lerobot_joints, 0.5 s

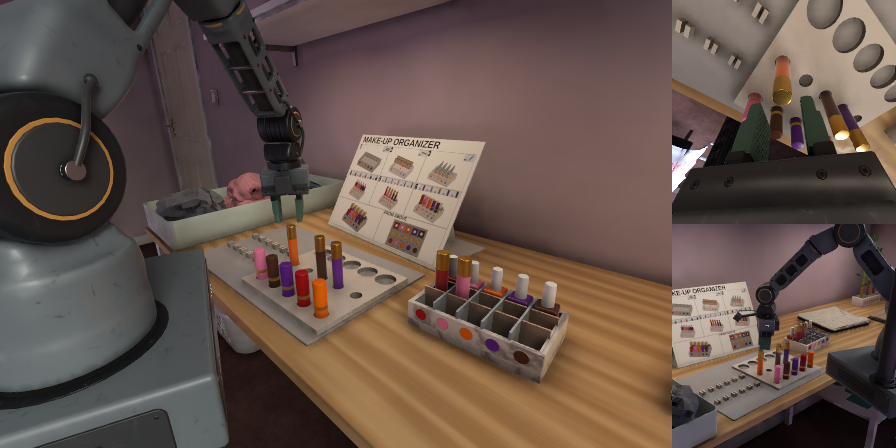R joints -49 35 104 0 41 -19, 357 345 137, 0 0 -100, 93 -37 0, 35. Torso joints 517. Base. Camera 196 -352 358, 34 88 -33, 93 -38 -5
{"j1.pos": -49.3, "j2.pos": 35.0, "j3.pos": 104.2, "j4.pos": -0.1, "j5.pos": 41.1, "j6.pos": -18.7, "grip.pos": 37, "t1.pos": 516.6, "forward.pos": 0.0, "left.pos": 0.0, "turn_left.pos": 0.0}

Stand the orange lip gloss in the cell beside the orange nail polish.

{"j1.pos": -49.1, "j2.pos": 36.2, "j3.pos": 104.2, "j4.pos": 0.0, "j5.pos": 39.7, "j6.pos": -18.9, "grip.pos": 37, "t1.pos": 516.6, "forward.pos": 0.0, "left.pos": 0.0, "turn_left.pos": 0.0}
